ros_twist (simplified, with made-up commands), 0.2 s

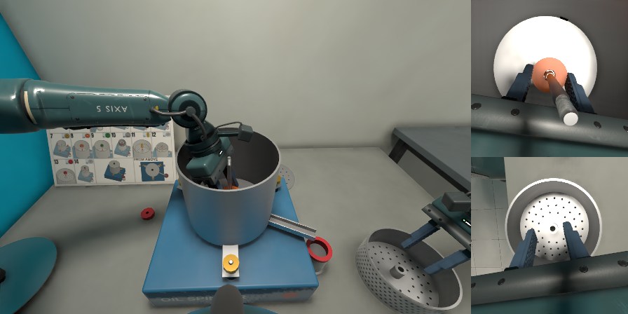R 284 -386 97, -7 40 -92, 99 17 0, 41. L 412 2 160, -12 -34 -93, -94 35 0, 49. Base. Head -2 38. Camera 115 -3 494, 79 -3 -62, -3 -100 0

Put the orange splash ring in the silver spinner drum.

right_twist: {linear: {x: 0.000, y: 0.000, z: 0.000}, angular: {x: 0.00, y: 0.00, z: 0.00}}
right_gripper: {position: 0.041}
left_twist: {linear: {x: 0.000, y: 0.000, z: -0.025}, angular: {x: 0.00, y: 0.00, z: 0.00}}
left_gripper: {position: 0.043}
cmd_vel: {linear: {x: 0.000, y: 0.000}, angular: {z: 0.00}}
head: {pan: 0.00, tilt: 0.00}
